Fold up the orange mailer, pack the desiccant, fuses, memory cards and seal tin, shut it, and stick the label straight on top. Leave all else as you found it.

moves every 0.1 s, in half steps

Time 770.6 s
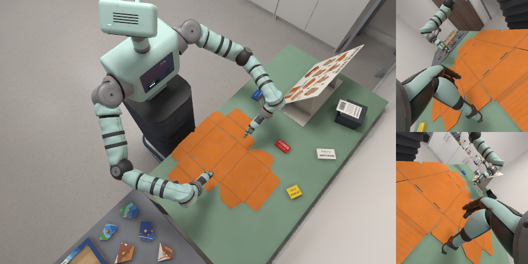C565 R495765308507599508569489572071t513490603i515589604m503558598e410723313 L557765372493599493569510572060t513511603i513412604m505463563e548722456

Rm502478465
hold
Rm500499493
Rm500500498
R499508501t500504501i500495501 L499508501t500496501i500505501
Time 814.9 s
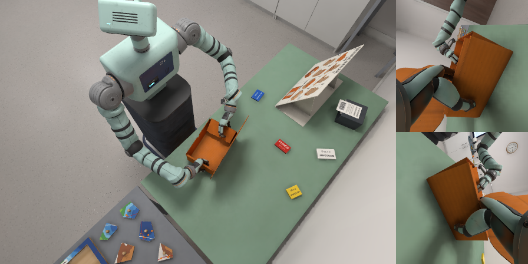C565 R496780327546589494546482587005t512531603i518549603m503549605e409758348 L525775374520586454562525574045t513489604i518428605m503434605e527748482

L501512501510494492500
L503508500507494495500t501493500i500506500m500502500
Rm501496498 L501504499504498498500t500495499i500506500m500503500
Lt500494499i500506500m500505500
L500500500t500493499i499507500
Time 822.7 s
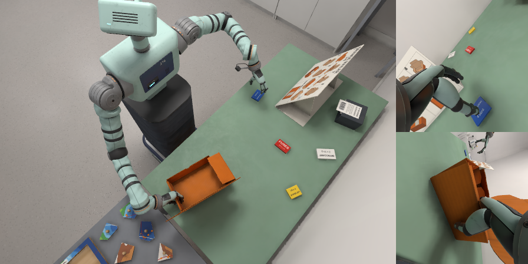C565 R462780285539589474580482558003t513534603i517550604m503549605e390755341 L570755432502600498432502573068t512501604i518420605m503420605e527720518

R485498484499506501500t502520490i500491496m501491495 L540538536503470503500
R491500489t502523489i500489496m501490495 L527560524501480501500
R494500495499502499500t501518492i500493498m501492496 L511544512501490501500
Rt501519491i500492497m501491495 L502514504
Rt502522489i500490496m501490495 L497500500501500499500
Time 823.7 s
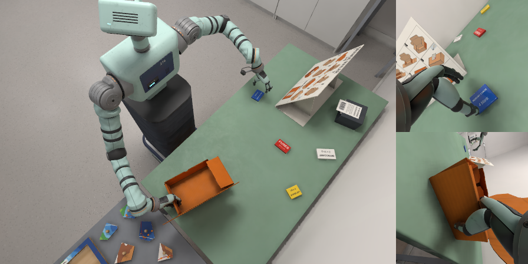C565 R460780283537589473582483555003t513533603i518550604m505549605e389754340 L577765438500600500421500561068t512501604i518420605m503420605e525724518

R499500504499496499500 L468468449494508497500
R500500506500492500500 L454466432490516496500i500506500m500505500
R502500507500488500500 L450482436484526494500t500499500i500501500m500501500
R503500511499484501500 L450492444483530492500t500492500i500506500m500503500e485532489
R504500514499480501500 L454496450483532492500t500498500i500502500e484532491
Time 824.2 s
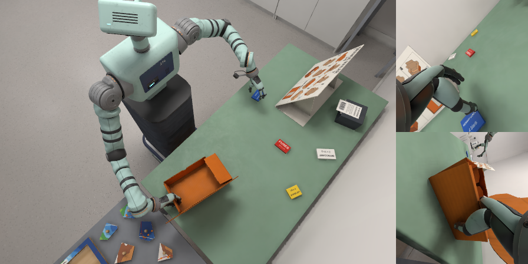C565 R461780284538589475577484562003t513533603i518549604m506549605e389753339 L566760422504599490433510574056t513495604i518427605m504425605e526729513

R505500515499478501500 L455498448480532493500t500494500i500504500
R505500515499476501500 L455498448480532493500t500502500i500499500
R505502515499476501500 L455498448481532494500
R506502514497478503500 L454500450481532494500t500502500
R505502512497480503500e517494491 L455500451480532493500i500499500
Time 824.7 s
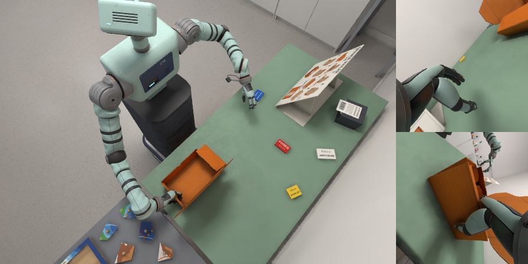C565 R462780288540590481563487576003t513533603i518549604m506549605e391750335 L553760407505596471459528587052t513493604i518429605m504427605e523735510

R504502514499482501500 L456498450480532493500
R503502511500486500500 L455498448481532494500
R502502507500490500500 L455500448483532492500e511512475
R502504504 L456498450483532492500e514510472
R502508504500496500500 L456498450481532494500
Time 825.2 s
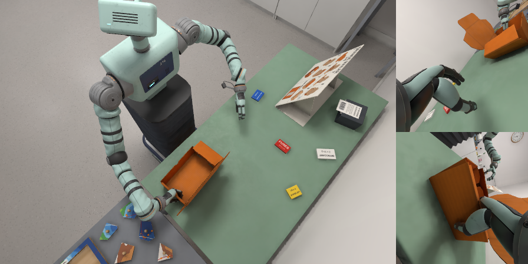C565 R463780290541590485555488583003t513533603i518549604m506548605e393750333 L541760392500589454489545588053t513493604i518428605m504427605e525739504

R500512503 L456500450481532494500
R500514503 L456500450481532494500
R500518503t504527486i499486494m498489495 L458500448481532494500
R500522503 L458500446483532492500e514514451
L458500446483532492500
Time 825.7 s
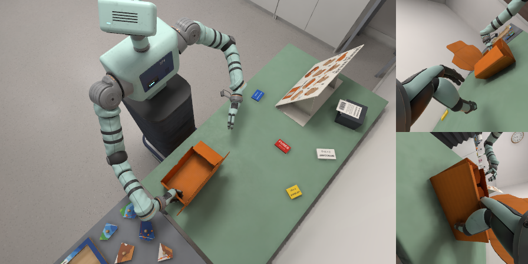C565 R463780290541590485555489583003t512533603i516549604m504548605e393749333 L529761377490580441519560578053t513493604i518428605m504427605e531739492

L458498446481532494500
L458498446483532492500
L458500446483532492500
L458500446483532492500
R503516503 L458498446483530492500
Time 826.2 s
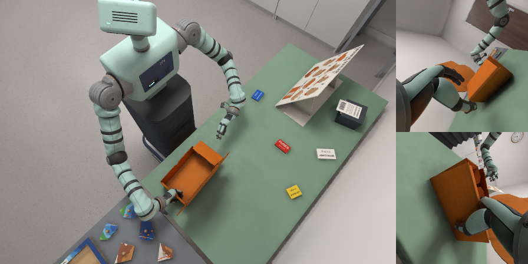C565 R463780290540590486555489583003t512533603i516549604m503548605e393749333 L516761363475570433544570556053t513493604i518428605m504427605e527749474

R503514503 L459502444483528492500
R501510501 L459510441484526494500
L465518447490518496500
R503510503 L475526456497508497500
L483522471
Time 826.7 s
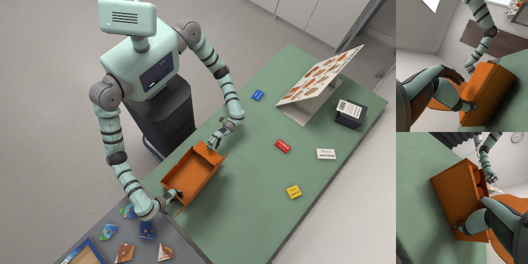C565 R463780290540590486555489583003t512533603i516549604m503548605e393749333 L506765348464563431557573537053t513493604i518428605m504427605e521753455

L492508488
hold
L501498501
hold
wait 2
L501500501
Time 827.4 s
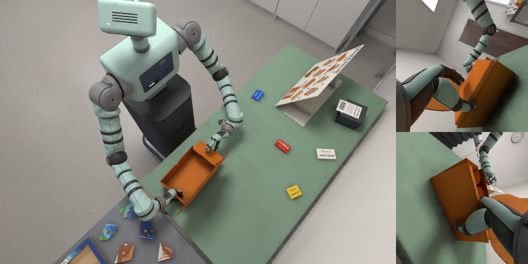C565 R463780290541590486555489583003t512533603i516549604m503548605e393749333 L505766346465563431557573538053t513493604i518428605m504427605e520753454

hold
hold
hold
L499506489500502500500
L496512478
L490504475502500491500
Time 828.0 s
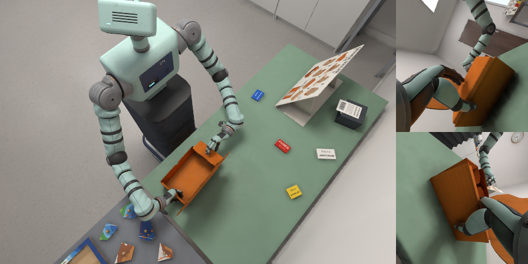C565 R463780290541590486555489583003t512533603i516549604m503548605e393749333 L505768345464563431557573537053t513493604i518428605m504427605e519753451

L486494477506496484500
L482492478507494480500
L482494475509492475500
L480500474511490473500
L479502473513490471500
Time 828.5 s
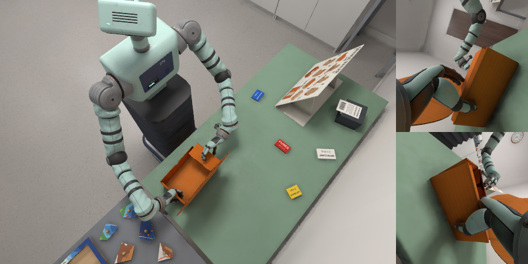C565 R463780290541590486554489583003t512533603i516549604m503548605e393749333 L501768338480573435567559545053t513494604i518428605m504427605e524749447

L480506474513488471500
L486510477513488474500e516476474
L492506488506492484500e509484481
L498500496e503496494
hold
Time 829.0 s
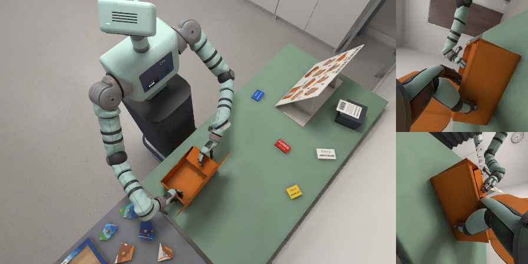C565 R463780290541590486555489583003t512533603i516549604m503548605e393749333 L498770333502581441573540556054t513494604i518428605m504427605e527744442

Lt500498500
hold
L500500500501500499500t500499500i500503500m500503500
L501508499508496494500i500505500m500508500
L504514496512492489500i500501500m500504500
L503516497514492488500t500491500i500503500m499500500
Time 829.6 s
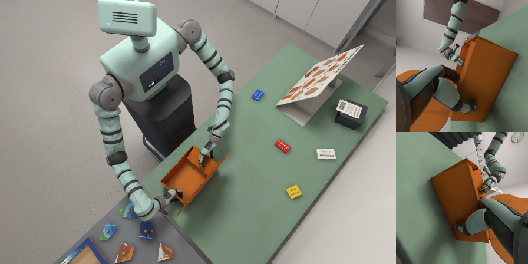C565 R463780290541590486555489583003t512533603i516549604m503548605e393749333 L499772332507583445573534560050t513494604i518431605m504433605e527744440

L503514500512492489500m500497500
L503514500511492491500t500491500i500505500m500499500
L503514500511494491500t501493500i500506500m500502500
L503512500510496492500t501493500i500507500m500504500
L503510500507496495500t501492499i500508499m500505500
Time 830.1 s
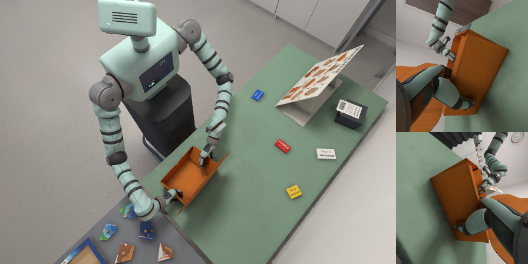C565 R463780290541590486555489583003t512533603i516549604m503548605e393749333 L500776333517587455571520567039t513485605i518435605m503432605e525744438

L501504501503496497500t501491499i500508499m500505500
Lt501490498i500508499m500506499
Lt501489498i500508499m500505499
Lt501492498i500505499
L499498499t501493499i500503500m500502500
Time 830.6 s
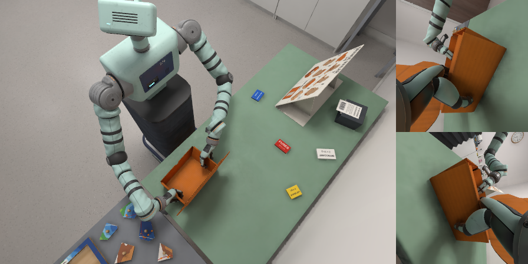C565 R463780290541590486554489583003t512533603i516549604m503548605e393749333 L501777333520588456570519569026t513480604i518443604m503440604e524745438

L499498499t501492499m500502500
L500498500t502485496i499507498m500504499
L503500503t502484496
L503500503t502482495i500510497m500505499
L500500503t502483495i500508498m500504500
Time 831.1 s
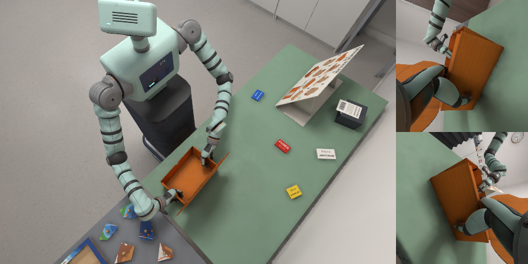C565 R463780290541590486554489583003t512533604i516549604m503548605e393749333 L501778334520588456570518569016t513474603i517448603m503444603e525745438

L500500503t502483495i500508499m500504500
L500500503t503483494i500507498m500504499
L500500500t503482494i500507498m500505499
L499500499t503482493i500508497m500505499
L497502500t503481493i499510497
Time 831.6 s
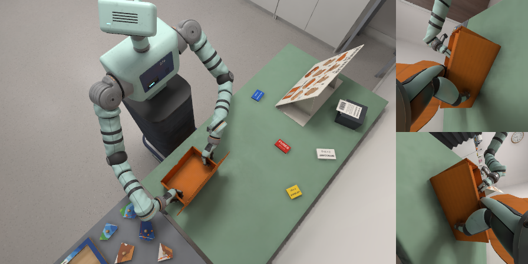C565 R463780290541590486554489583003t512533604i516549604m503548605e393749333 L502778335520588456570519569005t512469603i518452603m503451603e525745439

L499506499t503480492i499512496m500504499
L499510499t504479491i499513495m500505499
L499514499t504478490i499514494m500506498
L499516499t505477489
L499518499i499515493m501507497
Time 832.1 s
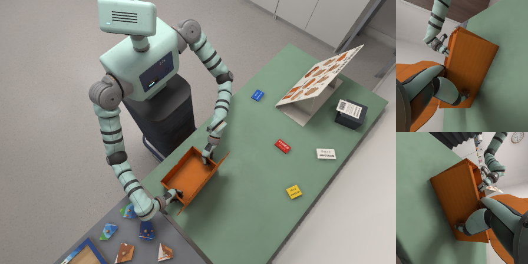C565 R463780290541590486554489583003t512533604i516549604m503548605e393749333 L502779335520587456570519569004t511468602i517452604m503451603e525745440

L500518497t506477489m501506498
hold
hold
L501520496
L501522496
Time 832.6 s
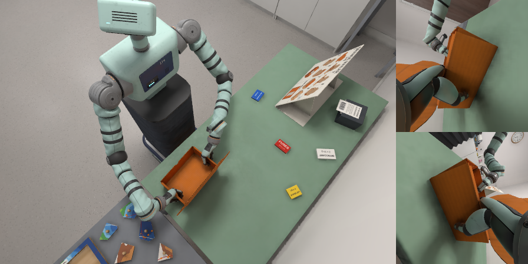C565 R463780290541590486554489583003t512533604i516549604m503548605e393749333 L502780335519587456570519569003t509468602i514452604m504451604e525745440

L501526496
L501528496
hold
hold
L503526497501502499500
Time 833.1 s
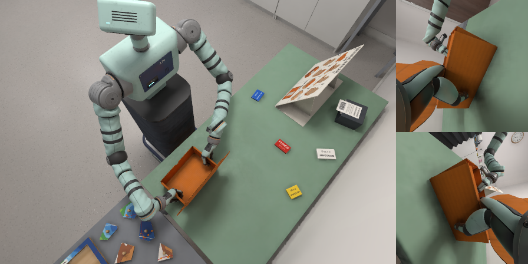C565 R463780290541590486554489583003t512533604i516549604m503548605e393749333 L502780335519588456570519569003t509468602i514452604m504451604e525745440

hold
hold
hold
Lt505482493i503512495m500505498
Lt502494498i501504499m500502499
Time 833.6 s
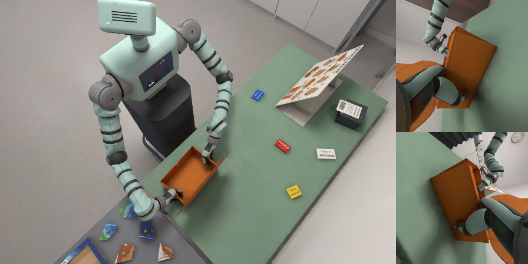C565 R463780290541590486554489583003t512533604i516549604m503548605e393749333 L502780335519588456570519569004t509468602i515452604m503451604e525745440

Lt500501500i499500500m500499500
Lt500501500i499499500
L503522497t501501500i499498500m500498500
Lt501501500i499497500m500497500
Lt502505500i499493500m500494500
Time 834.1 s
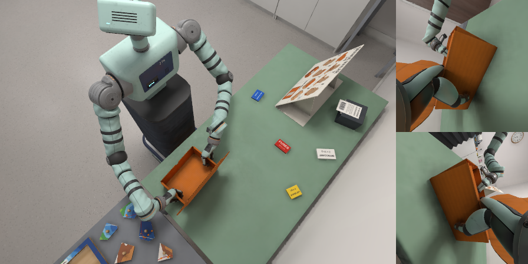C565 R463780290541590486555489583003t512533604i516549604m503548605e393749333 L501781335517588457570520569011t508472603i513450604m503449604e525745439

Lt503513501i501487501m500488501
Lt505517501i501487501
Lt503511501i503490501m500491501
hold
Li503498500
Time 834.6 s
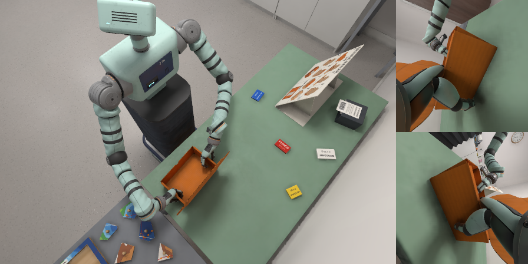C565 R463780290541590486555489583003t512533604i516549604m503548605e393749333 L501781335517588457570520568039t512487604i516435605m503436605e525745439

Li502499500
L504512501m500499500
L506506503
L504498501
L501488501
L497470500
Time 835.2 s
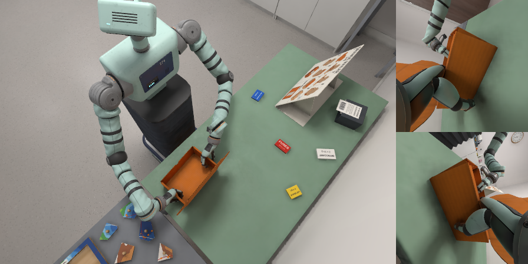C565 R463780290541590486555489583003t512533604i516549604m503548605e393749333 L502779335519588457570519569040t512487604i518435605m503435605e526745440

L493458502
L494470503
hold
hold
hold
hold
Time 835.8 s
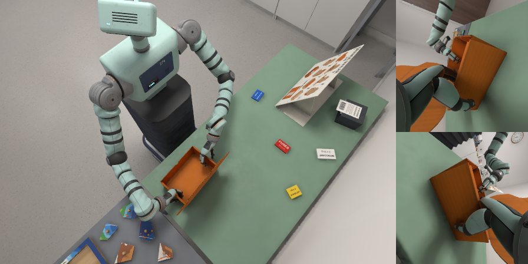C565 R463780290541590486554489583003t512533604i516549604m503548605e393749333 L501774336519588456571519568040t512487604i518435605m503435605e527744440

hold
L499500499
hold
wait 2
L485462514515498508500t500505500i500494500m500494500
L474426525526496516500t500511500i500488500m500489500
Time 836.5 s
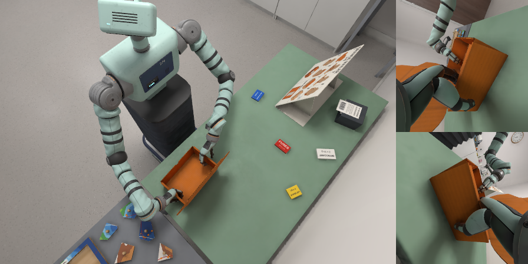C565 R463780290541590486554489583003t512533604i516549604m503548605e393749333 L499771337517590460570518570041t512488604i518434605m503434605e528742438

L482424532528488517500t500513500i500486500m500487500
L495436538526480516500
R501506501 L508450545521476516500
R501504501500500500500 L524464551516472515500e524488527
R501500501 L540476560512468511500e524496548
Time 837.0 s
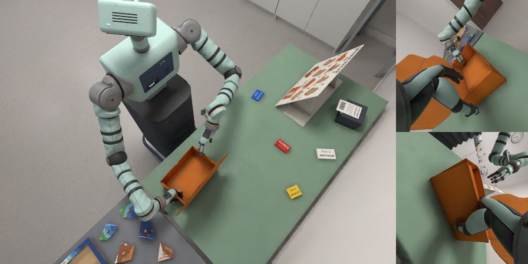C565 R463780290540591486555489583003t512533604i516549604m503548606e393749333 L499755348508598482553511584067t512500604i518420605m503421605e535735440

R501498501 L555488571509464508500e525500568
R500498500499502499500 L563496576506464505500
R500498500499504499500 L566498579503464503500
R497498497500508500500 L568500580502464504500
R497500494500510500500 L569500581503464506500
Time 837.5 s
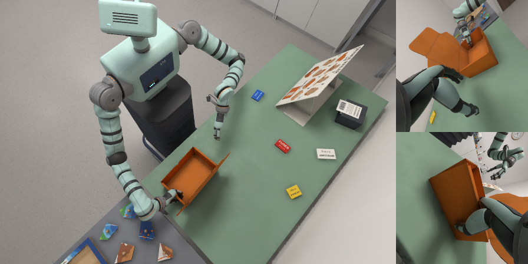C565 R463780289539591484558489581003t512533604i516549604m503549606e392749333 L516754369508599488521510597067t512500604i518420605m503421605e541735462

R494500492499514499500t503521491i501490496m501491495 L569500581504464504500e505490590
R494498489499516499500t503520491i501491496 L568500580503464503500
R495498488500518500500t504523489i501489495m500489495 L566500579503462503500
R495500488500520500500t504525487i500486494m500488494 L566500579503462503500
R495500488499520499500t503519492i500491496m500490495 L568502580504464504500
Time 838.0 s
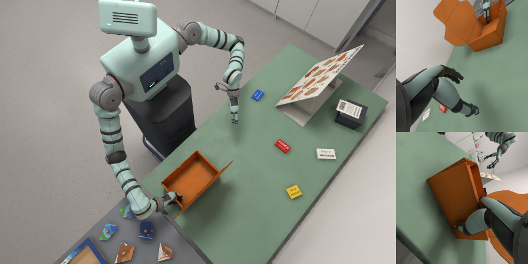C565 R461780286537591479569489571003t512533603i518550604m503549606e391751335 L535754390507599493486508599067t512500604i518420605m503421605e541730487

R494498489499518499500t503521491i499489496m501489495 L569500581503464506500e484472577
R494498489500516500500t504524488i499487494m501488494 L569500579503464503500
R495500490500512500500t504526486i499485493m501487493 L569500579503464503500
R497500494499508499500t504524488i499487494m500488494 L569500579503462503500
R497500497497506500500t503519491i499490496m500489495 L566500579503462503500
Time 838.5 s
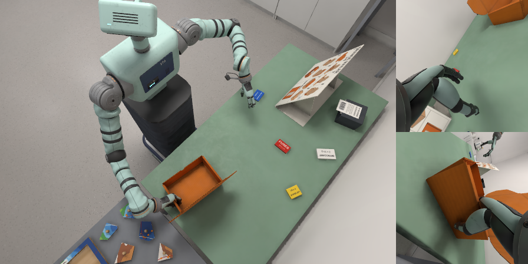C565 R460780283534590475577488562003t512534604i518550604m505550606e390752337 L552755410504600496457505590067t512500604i518420605m503421605e536720508

R497502497t504522489i499488495m500488494 L566500579503464503500e476470548
R499504499500502500500t505525487i500486494m501487494 L566500579503464503500e475474542
Rt505526486 L568504577503464503500e478476537
L565512575503466503500e480486528
L550538558503472503500e478514515
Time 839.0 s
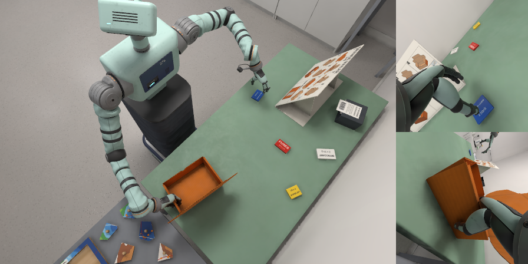C565 R460780283534590473579488560003t512534604i518550604m504550606e390752337 L573756433501600499427501568067t512500604i518420605m503421605e530713519

Rm500486493 L532560537501482501500
L515544519503490500500
hold
hold
hold
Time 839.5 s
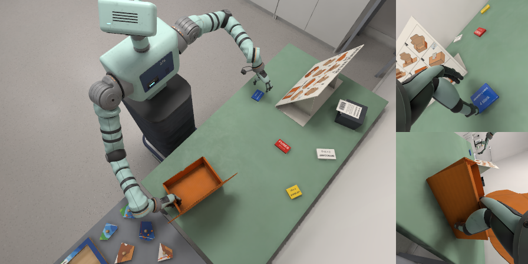C565 R460780283534590473579488560003t512534604i518550604m504550606e390752337 L577765438500600500421500561067t512500604i518420605m503421605e527718519

hold
hold
L499496499
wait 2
Rt504520490i499489495m500489495 L499534499
Rt501507498i499496499m500496499 L499568499
Rt500499500i500501500m500501500 L499564499
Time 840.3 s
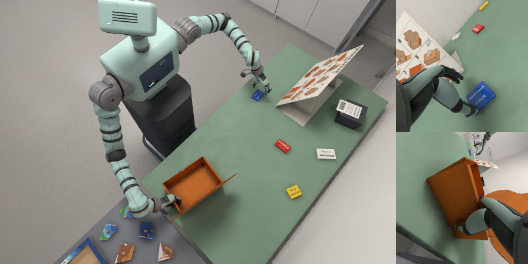C565 R460780283534590473579488560004t513533604i518550604m505550606e390752337 L577773438500600500421499561067t512500604i518420605m503421605e525723518

R499500501t500499500 L499546499
R500496500t500499500i501502500m500502500 L499536499
R499490501t500498500i500502500m500502500 L499530499
R497472506501496493500t500493500i500506500m500506499 L499516501
R496456510502494486500t500486500i500513501m499510499e494500500
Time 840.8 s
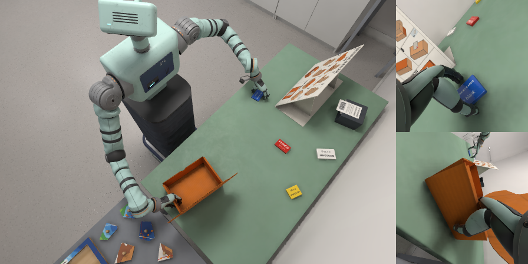C565 R460779283534590474579488561011t512530604i519554604m505553606e389752337 L577783438500600500421499561067t512500604i518420605m503421605e523729516

R495468509501496490500t500485499i499515500m499511498
Rt500487499i499513500m499509498
R500496500i499506500m499501500
Rt500500501m500498501
Rt500504501i500499500
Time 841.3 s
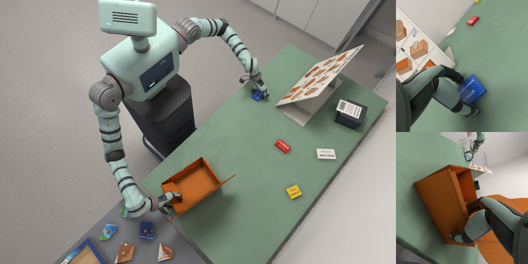C565 R460774284540588475576483563042t512513604i518570605m503564605e388752337 L577783438500600500421500561067t512500604i518420605m503421605e523729516

Ri500496500m500497500
Ri500494500m500497500
Ri500494500
R497500500t500503499i500498500
R499506501503500497500t501509498i500496500m500497499
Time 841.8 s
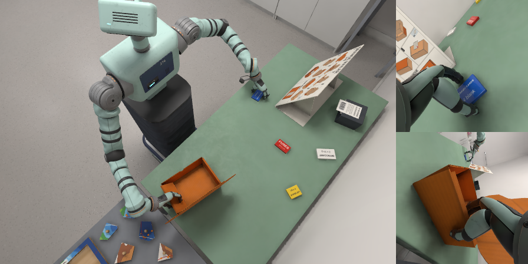C565 R460774284540588475576483563034t512517604i517565605m503561606e388752337 L577783438500600500421500561067t512500604i518420605m503421605e523729516

R501512501503500494500t501512498i500495500
R503514503t501508499i500496500
R503512503500502500500t501504500m500497500
R500508503t500500501
R499502501499500501500t500499501
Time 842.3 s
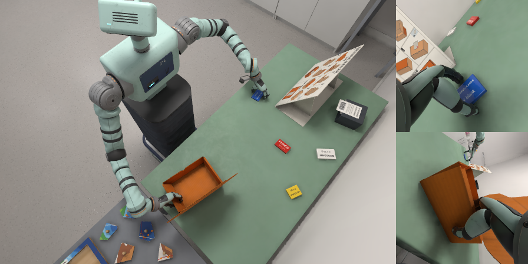C565 R461777284542588476576481562024t513524604i517562605m503558605e389753339 L577783438500600500421500561067t512500604i518420605m503421605e523729516

Ri500499500m500498500
Rm500497500
Rt500502500i500498500
R496498499t501507498i500495499m500495499
R493500496t501514496i500492498m500494498
